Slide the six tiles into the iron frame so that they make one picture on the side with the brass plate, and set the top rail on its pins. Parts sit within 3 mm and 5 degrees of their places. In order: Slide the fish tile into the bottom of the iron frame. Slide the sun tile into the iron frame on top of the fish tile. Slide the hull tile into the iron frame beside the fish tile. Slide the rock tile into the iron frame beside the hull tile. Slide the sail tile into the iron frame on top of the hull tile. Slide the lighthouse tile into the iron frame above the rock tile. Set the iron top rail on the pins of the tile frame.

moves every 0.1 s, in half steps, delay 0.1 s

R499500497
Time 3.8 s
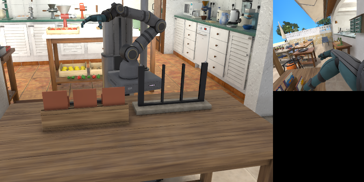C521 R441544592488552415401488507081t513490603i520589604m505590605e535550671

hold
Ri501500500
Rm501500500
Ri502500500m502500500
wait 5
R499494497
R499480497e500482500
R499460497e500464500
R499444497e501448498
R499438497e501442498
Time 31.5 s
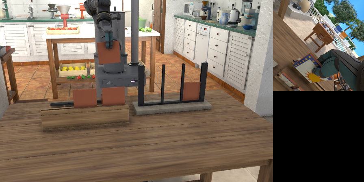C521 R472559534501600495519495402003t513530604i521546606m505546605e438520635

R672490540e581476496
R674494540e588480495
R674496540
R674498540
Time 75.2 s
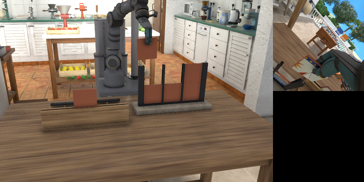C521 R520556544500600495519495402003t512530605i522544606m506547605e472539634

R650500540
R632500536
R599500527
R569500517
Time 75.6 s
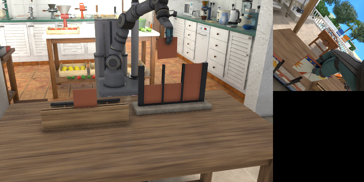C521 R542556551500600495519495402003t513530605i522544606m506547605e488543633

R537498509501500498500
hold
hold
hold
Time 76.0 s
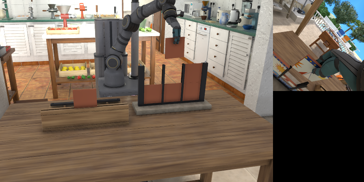C521 R547556552501600495519495402003t513530605i522544606m506547605e491544632

hold
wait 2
R494498498
hold
hold
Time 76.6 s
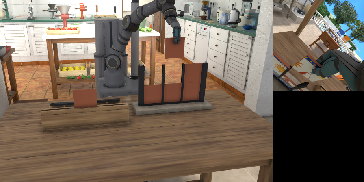C521 R547556552501600495519495402003t513530605i522544606m506547605e491544632

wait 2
R498500499500502500500
R498504499502506501500
R501508498503512503500
R501512498503518503500
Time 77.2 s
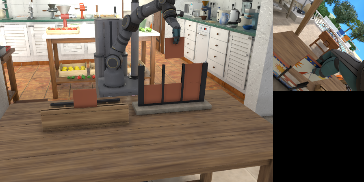C521 R547557552501600495518495402003t513530605i522544606m506547605e492545632

R502512496503518503500
R501510498503514503500
hold
hold
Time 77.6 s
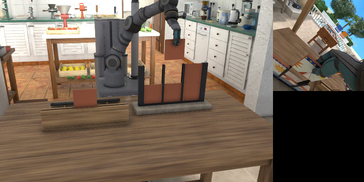C521 R547559551498600497509497400003t513530605i522544606m506547605e495546631

hold
hold
R498504499
R498510499
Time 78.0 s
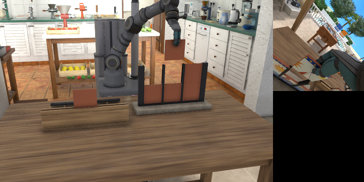C521 R547559552498600497508497400003t513530605i522544606m506547605e495546631

R496518498
R496524500502502501500
R497526501
R498528499
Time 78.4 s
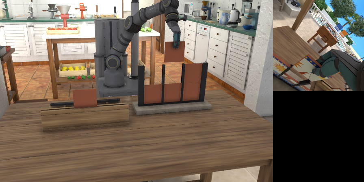C521 R547562552498600498508498400003t513530605i522544606m506547605e494546632

R498526499500500500500
R496524498
R498516499
R498510499
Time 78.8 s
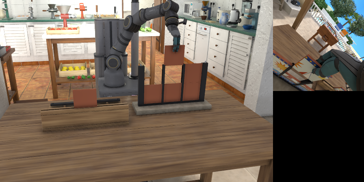C521 R547566552498600498508498400003t513530605i522544606m506547605e494545634

hold
hold
hold
R498506499
R498518499
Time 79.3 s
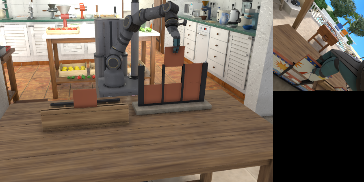C521 R547567552498600498508498400003t513530605i522544606m506547605e493545634

R498542499
R499562497500498500500
R496582498
R498588499e497498518
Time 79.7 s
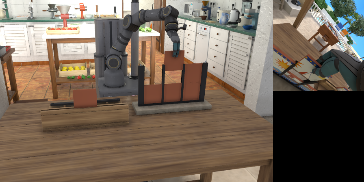C521 R547574552498600498508498400003t513530605i522544606m506547605e492544635

R498582499e500500515
R498568499
R498548499
R498532499
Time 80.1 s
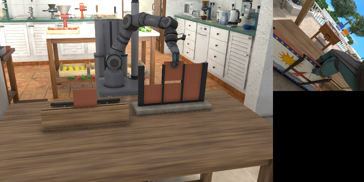C521 R547587552497600498509498400003t513530605i522544606m506546605e492544637

R498518499
hold
hold
hold
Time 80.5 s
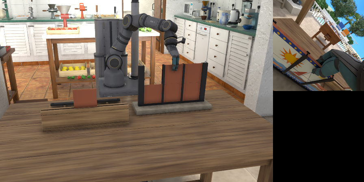C521 R547590552497600497509498400003t513530605i522544606m506546605e492544638

R498496499t503511497i497493498m499496498
R498488499t501504499i499498499m500498499
R496472498t500499500i500501500m500501500
R495452496499502502500t500499500i501504501m500501500
R487422495493512506500t500499500i501505501m500502500
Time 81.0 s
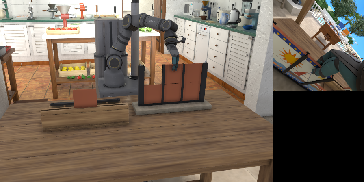C521 R547589552497600498509498400005t512528605i521544606m506547605e492544638

R475400488484524513500t500498500i500504500m500503500
R445402476471542525500t500495500i500507500m500506500
R415418459460556535500t500491499i500513499m500511500
R384448446453564541500t500494499i500513500m500508500
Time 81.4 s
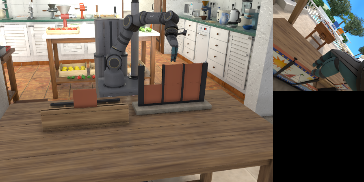C521 R544576550491599492499492400010t512525605i521546607m505551605e494545637

R364472436450562542500e547526517
R349488430453548535500i499504499e526516521
R344498428459532526500
R340502426472528517500
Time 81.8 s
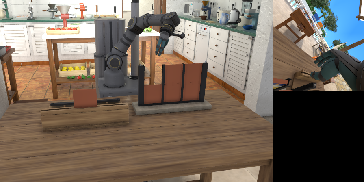C521 R521569539463589473471461412026t512520604i520559606m505558605e500549641

R339508424483528510500
R342514423491534507500
R342520421496534505500
R343526423498526504500
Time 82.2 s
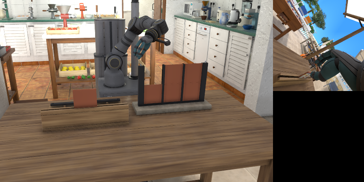C521 R496570527453583471461451422026t512520604i520559606m505558605e501549635

R343532423
R344538426503494503500
R346542428509476504500
R357542433518458503500
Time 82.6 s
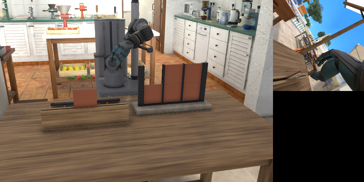C521 R475574517450583475455450426026t512520604i520559606m505558605e499550628

R373538442523450503500
R402528454523454503500
R433516468519462501500
R462506482513474501500
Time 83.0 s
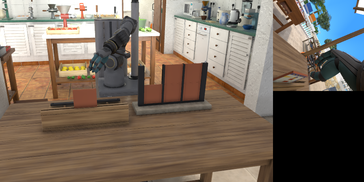C521 R453581507454585474476460412026t512520604i520559606m505558605e484544621

hold
hold
hold
hold
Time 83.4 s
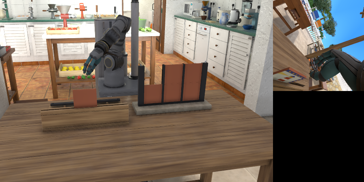C521 R449581505456586473484463408026t512520604i520559606m505558605e480543620

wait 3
R503502499
hold
hold
R500500500
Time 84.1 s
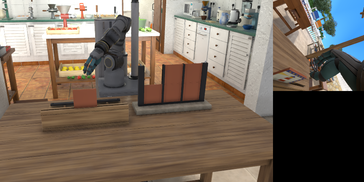C521 R450582505456586473484463408026t512520604i520559606m505558605e481544620

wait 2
R496504498503496497500
R494508498506490491500
R489518495511480483500
R485524494517470474500
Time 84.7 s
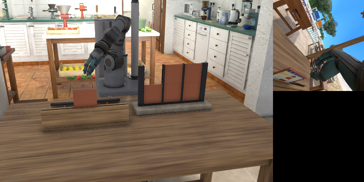C521 R450582505459587474486465407026t512520604i520559606m505558605e478543620

R480532490524462469500
R479536489527458466500
R477538486530458465500
R480540485530458465500
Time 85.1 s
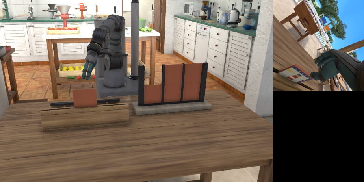C521 R448588504478595480499479402026t512520604i520559606m505558605e468543615

R483540484526462467500
R484544487524468473500
R489552491516478481500
R491560494511488489500
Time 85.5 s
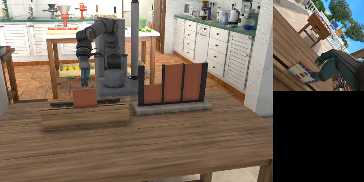C521 R446595502497600492516492402026t512520604i520559606m505558605e461548606

R496560498
R498552499
R500534500501500498500
hold
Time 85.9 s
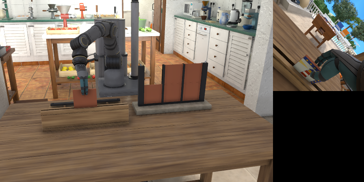C521 R445603502501600495520495402026t512520604i520559606m505558605e460550604

hold
hold
hold
Rt500503500i500495499m500498500
Rt500505500i500493499m500495500
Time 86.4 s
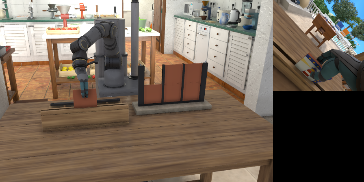C521 R445605502501600495519495402026t512520604i520559606m505558605e460550604

Ri500494500
Rt500504500i500496500m500495500
Rt500504500i500496500m500495500
Ri500495500m500495500
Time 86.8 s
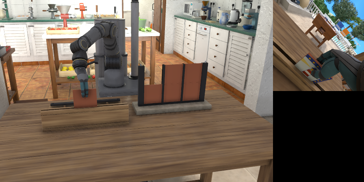C521 R445605502501600495519495402015t512525604i520552605m505553605e460550604

Rt500504500i500495500m500495500
Rt500504500i500495500m500495500
Rt500504500i500495500m500495500
Rt500499500i500499500m500495500
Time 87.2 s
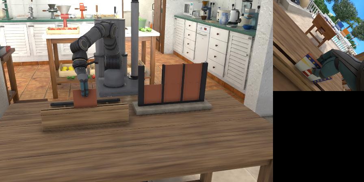C521 R445605502501600495519495402006t513528604i520547606m505547605e460550604

Rt500504499i499498499m500499499
Rt501510497i499496498m499498498
Rt502515495i499495498m499497497
Rm499495498
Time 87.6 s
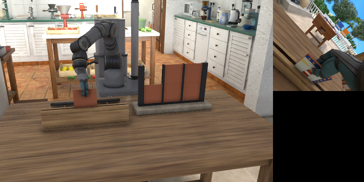C521 R445605502501600495519495402004t513529604i520546605m505546605e460550604

R500498500t501512496i499493497m500494497
R500488500
R500474500
R500448500
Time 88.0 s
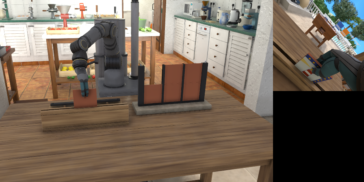C521 R445605502501600495519495402003t513530604i521545605m505546605e460550604

R501424503
R512394507
R524372514
R549360529
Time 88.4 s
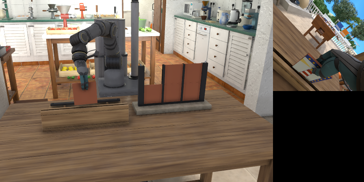C521 R446593503501600495519495402003t513530604i521545605m506546605e461549605

R571362542
R594376556
R609392566
R623414574
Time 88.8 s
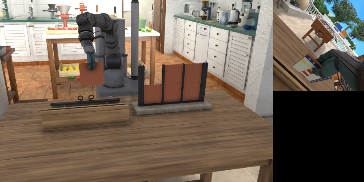C521 R457572509501600495519494402003t513530604i521545605m506546605e464545612

R632430580
R637446582
R641456583
R643466584
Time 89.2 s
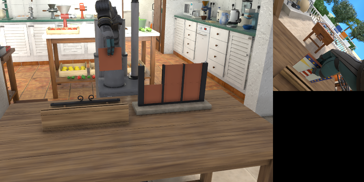C521 R478561521501600495519494402003t513530604i521545605m506546605e467540624

R645474585
R645482585
R643488584
R632492580
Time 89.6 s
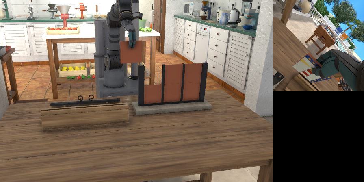C521 R500557534501600495519494402003t513530604i521545605m506546605e468539632

R617496569
R588498553
R561498536
R535498521t502512496
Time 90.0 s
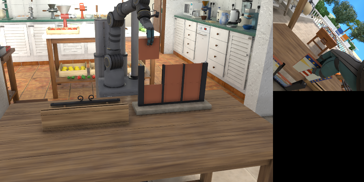C521 R517557544501600494519494402003t513530604i521545605m506546605e469539634

hold
hold
hold
hold
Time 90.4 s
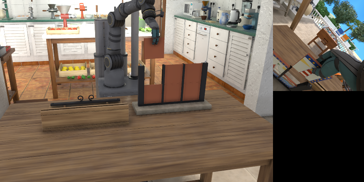C521 R522556547501600495519495402003t513530604i521545605m506546605e470539634

hold
hold
hold
R496498498
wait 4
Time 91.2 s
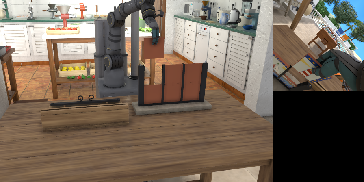C521 R521556547501600495519495402003t513530604i521545605m506546605e470539634

R500516496502504501500
R502530496503510503500
R502538496
R501536498
R499530497
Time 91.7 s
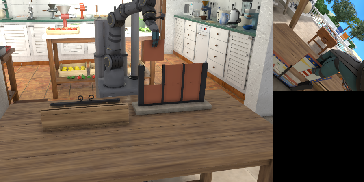C521 R522561546500600496516496401003t513529604i521545605m506546605e470539634

R498530499
R498528499
R498526499
hold
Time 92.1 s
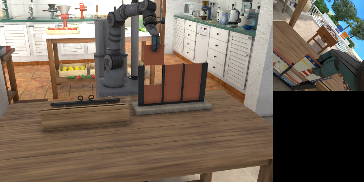C521 R522566546499600496515496401003t513530604i521545605m506546605e469538635

hold
R498502499
hold
hold
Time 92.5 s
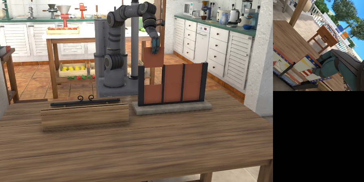C521 R522567546499600496515496401003t513529604i521545605m506546605e469538635

hold
R499508497
R499520497
R498542499t503513496i497494498
R498562499
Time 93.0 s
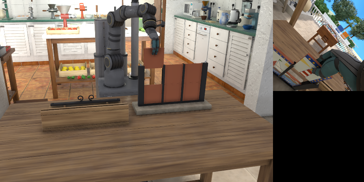C521 R522570546500600496515496401003t513530604i520545605m506546605e469538635

R498580499
R498590499
R498582499
R498568499
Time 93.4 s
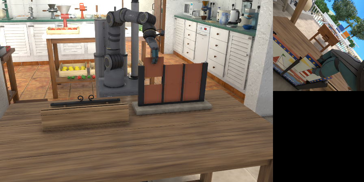C521 R522581546499600496515496401003t513530604i519545605m506546605e468538636

R498548499
R500534500
hold
hold
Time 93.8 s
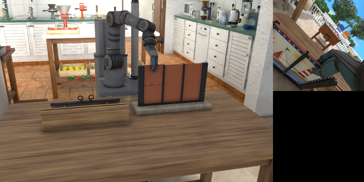C521 R522589546499600496515496401003t513530604i519545605m506546605e468538636

hold
R498500499
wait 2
R498496499t501507498i500497499m500497499
R498490499t500499500i500499500m500499500
R498476499i500501500m500501500
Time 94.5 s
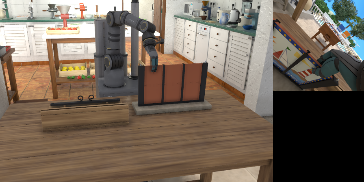C521 R522590546499600496515496401005t513529605i519546606m506546606e468538636

R498458499498500499500t500499500i499502500m500502500
R491430501493494495500t500498500i500502500m500502500
R478408502489486489500t500498500i500503500m500503500
R446402506480474479500t500492500i500510500m500509500
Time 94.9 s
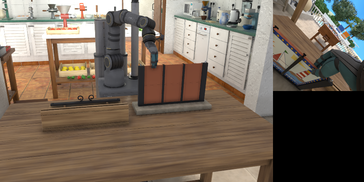C521 R521581547501600494517493402009t513526605i519548606m506549606e466538638

R409410511472466469500t500488500i500514500m500514500e411506580
R372438517465460464500i501514500m500513500
R346464522462462461500
R334494521462468465500
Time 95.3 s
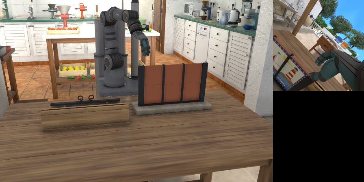C521 R508570548518597481531476408033t513516605i520562606m506562606e456539648

R332514520467472469500m499501500
R337538518479470476500e339594529
R342556516493462480500
R353580511506456485500
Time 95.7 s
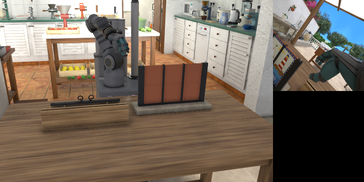C521 R480572552540587471542455421037t513514605i520564606m505564606e426553659

R364600510515454491500
R378614509515462495500
R387624508515472500500
R392626510513488501500
